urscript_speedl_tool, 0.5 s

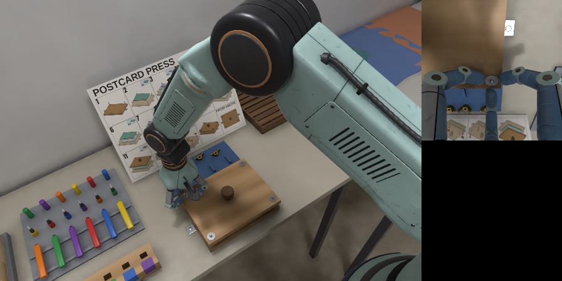R -131 726 453, 0 100 0, -100 0 -2, 25, tips 0 -21 133, 17 10 132, -18 10 132. Base. Camera 1559, -6 75 66, 100 8 0

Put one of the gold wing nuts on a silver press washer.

speedl(in_tool([0.001, -0.002, -0.059, 0.00, 0.00, 0.00]), a=5)
rq_move(211)
set_thumb([0.000, 0.000, 0.000])
set_index([0.000, 0.000, 0.000])
set_middle([0.000, 0.000, 0.000])
set_base([0.000, 0.000, 0.000])
